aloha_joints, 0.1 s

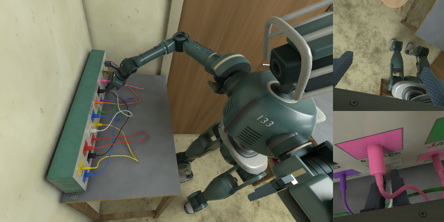R joints 75 77 -92 91 60 -43 44, 542 -505 67, 59 -15 -79, -25 -97 0, 11. L joints 158 52 -118 98 -47 112 -135, 340 279 445, 0 0 -100, 0 -100 0, 110. Torso joints 414. Base. Camera 560 211 740, -33 -55 -76, -93 34 15
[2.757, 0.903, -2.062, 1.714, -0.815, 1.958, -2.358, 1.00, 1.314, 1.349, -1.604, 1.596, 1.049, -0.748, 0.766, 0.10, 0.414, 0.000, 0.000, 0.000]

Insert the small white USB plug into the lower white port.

[2.757, 0.902, -2.062, 1.714, -0.815, 1.957, -2.358, 1.00, 1.311, 1.354, -1.604, 1.604, 1.038, -0.741, 0.777, 0.24, 0.414, 0.000, 0.000, 0.000]
